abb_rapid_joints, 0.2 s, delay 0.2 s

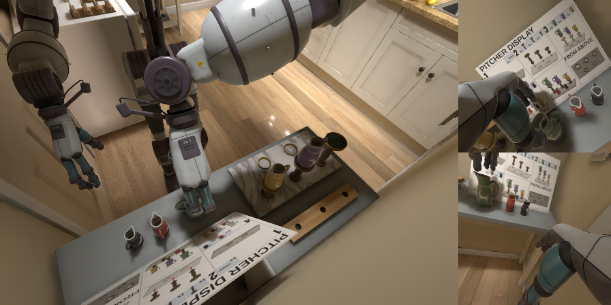R joints -36 17 16 139 22 -56 22, 300 -319 25, 10 20 -97, 97 -25 5, 119, tips 21 -14 152, 30 130 154, 6 130 155. L joints 98 18 -116 115 42 -76 111, 563 -94 152, 0 0 -100, -100 1 0, 72, tips 21 -12 153, 30 -104 155, 6 -104 155. Torso joints 568. Base. Camera 792 -145 640, -49 30 -82, 44 89 7
T_ROB_R: MoveAbsJ [-36.3,17.3,16.0,139.0,21.8,-56.2,22.2], vmax, fine, tool0;
T_ROB_R: g_MoveTo 119.0;
T_ROB_R: Set_thumb [21.3,-13.6,151.9];
T_ROB_R: Set_index [29.9,129.6,153.6];
T_ROB_R: Set_middle [5.7,130.3,154.5];
T_ROB_L: MoveAbsJ [98.5,18.3,-116.0,114.7,42.2,-75.7,110.5], vmax, fine, tool0;
T_ROB_L: g_MoveTo 71.5;
T_ROB_L: Set_thumb [21.2,-12.0,153.3];
T_ROB_L: Set_index [30.0,-103.7,154.9];
T_ROB_L: Set_middle [5.7,-104.0,154.7];
Set_torso [568.3];
Set_base [0.0,0.0,0.0];

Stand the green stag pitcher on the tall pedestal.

T_ROB_R: MoveAbsJ [-36.3,17.4,16.0,138.9,21.9,-56.2,22.2], vmax, fine, tool0;
T_ROB_R: Set_thumb [21.2,-13.5,151.9];
T_ROB_R: Set_index [30.0,129.5,153.6];
T_ROB_R: Set_middle [5.7,130.2,154.5];
T_ROB_L: MoveAbsJ [96.5,17.8,-117.1,113.2,40.4,-75.2,110.8], vmax, fine, tool0;
T_ROB_L: g_MoveTo 48.3;
T_ROB_L: Set_thumb [21.3,-25.5,153.3];
T_ROB_L: Set_index [30.0,-92.4,154.9];
T_ROB_L: Set_middle [5.7,-91.7,154.7];
Set_base [0.0,0.1,0.0];
